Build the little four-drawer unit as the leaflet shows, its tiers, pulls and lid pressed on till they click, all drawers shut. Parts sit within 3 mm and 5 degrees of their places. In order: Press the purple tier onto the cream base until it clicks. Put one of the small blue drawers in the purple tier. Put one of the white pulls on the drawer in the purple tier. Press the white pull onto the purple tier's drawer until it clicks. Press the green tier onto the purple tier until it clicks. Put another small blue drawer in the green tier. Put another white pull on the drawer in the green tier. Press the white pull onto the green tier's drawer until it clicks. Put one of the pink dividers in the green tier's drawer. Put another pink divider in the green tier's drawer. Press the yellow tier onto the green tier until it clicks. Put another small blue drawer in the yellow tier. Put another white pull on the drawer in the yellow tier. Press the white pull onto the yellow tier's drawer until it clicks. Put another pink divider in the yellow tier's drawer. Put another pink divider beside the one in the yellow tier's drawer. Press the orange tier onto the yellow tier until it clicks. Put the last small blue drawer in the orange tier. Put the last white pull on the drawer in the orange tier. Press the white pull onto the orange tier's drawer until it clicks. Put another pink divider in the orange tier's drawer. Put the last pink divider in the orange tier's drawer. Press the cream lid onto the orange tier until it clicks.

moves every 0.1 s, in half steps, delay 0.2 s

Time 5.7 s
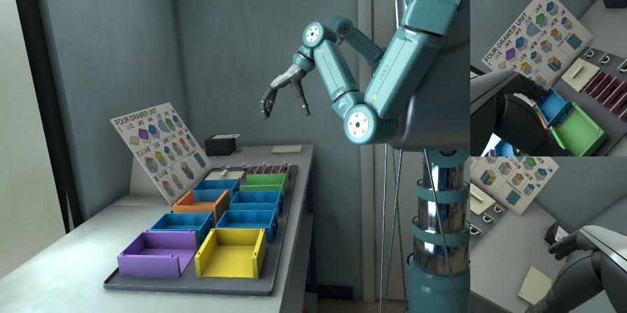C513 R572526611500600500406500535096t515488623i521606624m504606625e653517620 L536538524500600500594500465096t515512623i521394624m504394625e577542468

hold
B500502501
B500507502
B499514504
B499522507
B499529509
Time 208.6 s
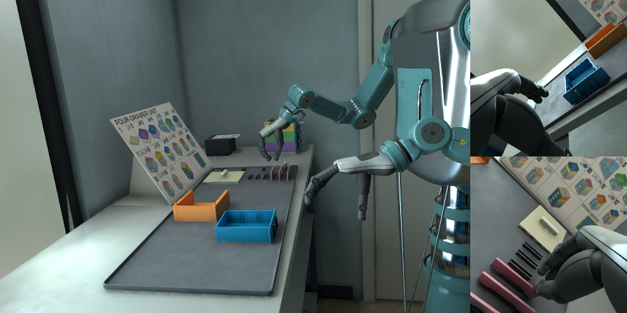C513 R526580561500600501402500521009t515535625i521559625m505558625e608555593 L547576435458591500591542498096t515512623i521394624m504394625e656559409

hold
R500500500
R500502500
R500516500
R500528502498500500500
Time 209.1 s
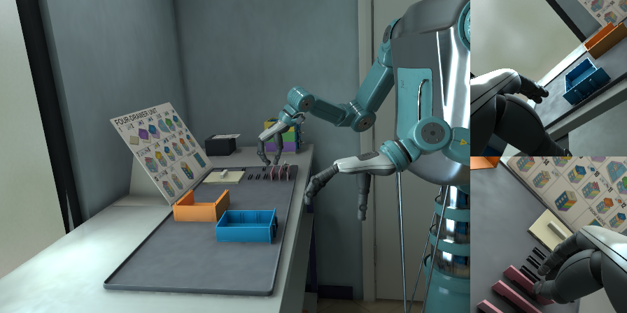C513 R525582557500600500402500521009t515535625i521559625m505558625e607556590 L547576435458591500591542498096t515512623i521394624m504394625e656559409

R498530500
R500524500
R500518500
R500512500
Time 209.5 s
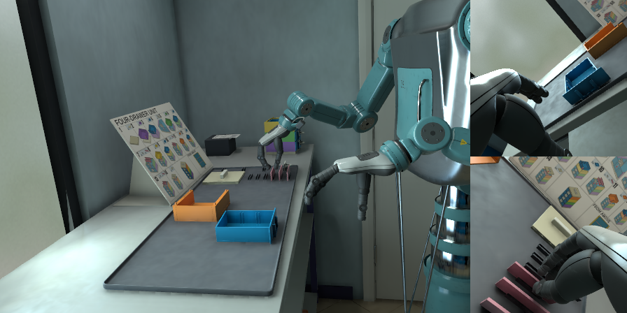C513 R525586557500600500402500521009t515535625i521559625m505558625e609556590 L547576435458591500591542498096t515512623i521394624m504394625e656559409

hold
hold
Rt500505499i500497500m499497500
Rt500507499i500495500m499495500
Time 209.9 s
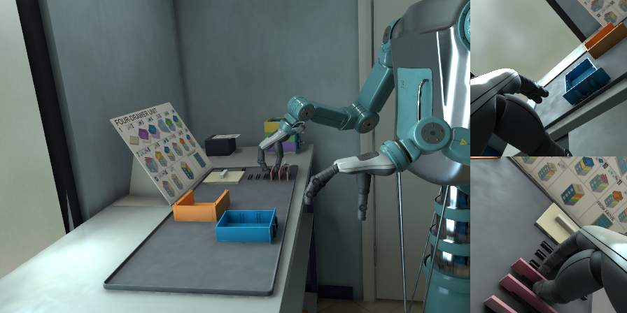C513 R525589557500600500402500521009t515535625i521559625m505558625e610557589 L547576435458591500591542498096t515512623i521394624m504394625e656559409

Ri500495500m500495500
Rt500505500i500494500m500494500
Rt500502499i500498499m500499499
Rt501508497i500495498m500497498
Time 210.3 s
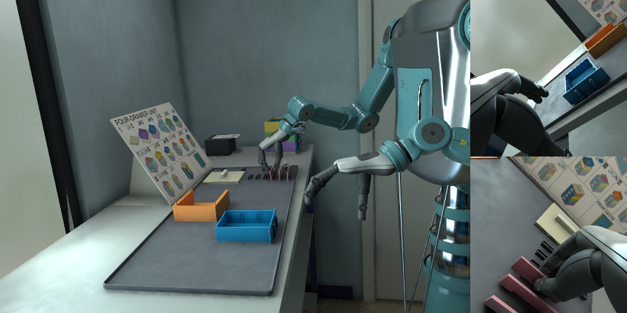C513 R525589557500600500402500521001t515539624i521555626m504555626e610557589 L547576435458591500591542498096t515512623i521394624m504394625e656559409

Rt502515494i499492496m501496497
Rt502516493i499491496
R500498500t502515494i499490496m500494497
R500488500
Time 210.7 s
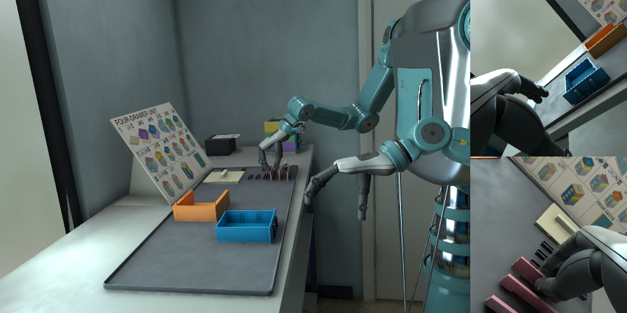C513 R525589557500600500402500521000t515540624i521554625m504554625e610557589 L547576435458591500591542498096t515512623i521394624m504394625e656559409

R500476500
R500466500
R500460500
R498458502
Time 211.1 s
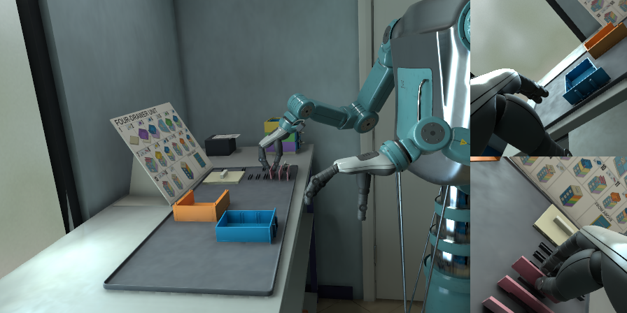C513 R525587557500600500402500521000t515541624i521554625m503554625e609557590 L547576435458591500591542498096t515512623i521394624m504394625e656559409

R500462500
R500476500
R500490500
hold
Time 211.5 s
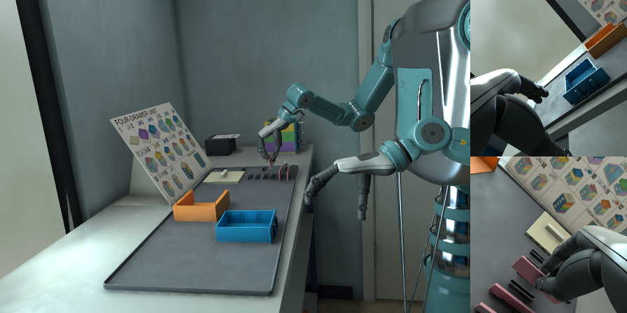C513 R525578557500600499402500521000t515541624i521554625m503554625e606555590 L547576435458591500591542498096t515512623i521394624m504394625e656559409

hold
R505490524500500498500
R509480551500502498500
R514470575499502496500
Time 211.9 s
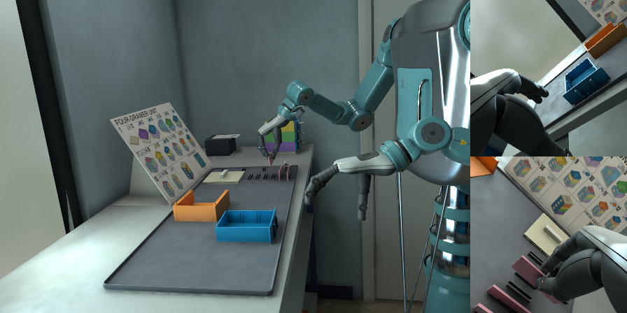C513 R525577557500600500402500521000t515541624i521554625m503554625e606555590 L547576435458591500591542498096t515512623i521394624m504394625e656559409

R518462588499502496500
R518458596499504496500e526458561
R517458598499504496500e526456557
R516456598499502496500
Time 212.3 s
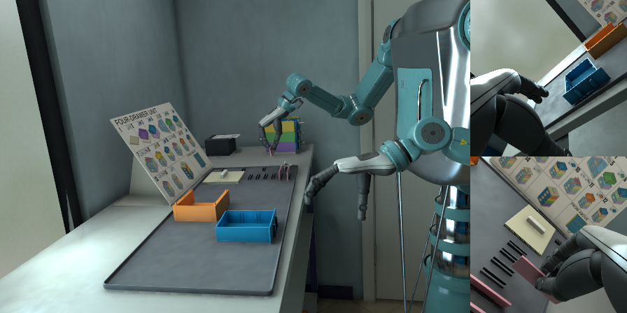C513 R528571571502600499403502522000t515541624i521554625m503554625e609550599 L547576435458591501591542498096t515512623i521394624m504394625e656559409

R516456596499502496500
R516454596499504496500
R516454596499504494500
R516456598
